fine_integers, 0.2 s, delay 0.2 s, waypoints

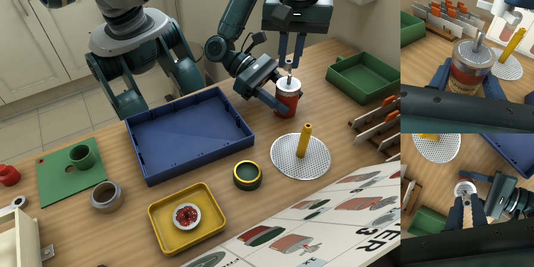R 553 40 147, 0 0 -100, -84 -55 0, 15. L 565 51 38, 94 14 -30, 14 -99 -1, 50. Camera 833 -381 496, -55 37 -75, 64 76 -10
55345,4031,14708,-27610,14930,-52,1488,56457,5146,3760,-24604,-1734,-17974,5043

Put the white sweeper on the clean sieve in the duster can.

55394,4871,13581,-27578,14936,-56,665,56448,5117,3829,-24595,-1718,-17988,3800
